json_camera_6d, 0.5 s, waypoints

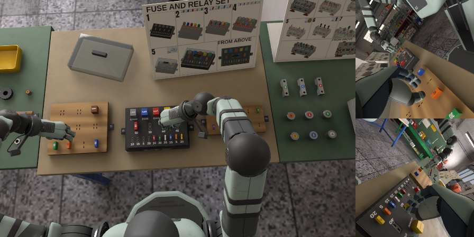R -29 28 976, -6 32 95, -100 3 -8, 1, tips 13 32 104, 20 46 105, 5 46 105, -8 35 47. L -391 68 973, 5 30 95, -100 5 4, 17, tips 12 -25 104, 20 -54 106, 5 -54 105, -8 -34 55. Base. Camera 1897, -1 -31 -95
{"right": {"position": [-0.029, 0.028, 0.976], "rotation": [0.056, 0.947, -0.316, -0.996, 0.033, -0.078], "gripper": 0.001, "thumb": [0.013, 0.032, 0.104], "index": [0.020, 0.046, 0.105], "middle": [0.005, 0.046, 0.105], "ring": [-0.008, 0.035, 0.047]}, "left": {"position": [-0.391, 0.068, 0.973], "rotation": [0.038, 0.952, -0.304, -0.998, 0.052, 0.038], "gripper": 0.017, "thumb": [0.012, -0.025, 0.104], "index": [0.020, -0.054, 0.106], "middle": [0.005, -0.054, 0.105], "ring": [-0.008, -0.034, 0.055]}, "base": [0.000, 0.000, 0.000]}

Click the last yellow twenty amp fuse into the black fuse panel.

{"right": {"position": [-0.105, 0.064, 0.989], "rotation": [0.056, 0.947, -0.316, -0.996, 0.032, -0.081], "gripper": 0.000, "thumb": [0.014, 0.040, 0.102], "index": [0.019, 0.041, 0.104], "middle": [0.005, 0.042, 0.104], "ring": [-0.008, 0.036, 0.046]}, "left": {"position": [-0.451, 0.087, 0.991], "rotation": [0.051, 0.949, -0.312, -0.998, 0.062, 0.028], "gripper": 0.017, "thumb": [0.013, -0.024, 0.104], "index": [0.020, -0.054, 0.106], "middle": [0.005, -0.055, 0.105], "ring": [-0.008, -0.034, 0.055]}, "base": [0.000, 0.000, 0.000]}
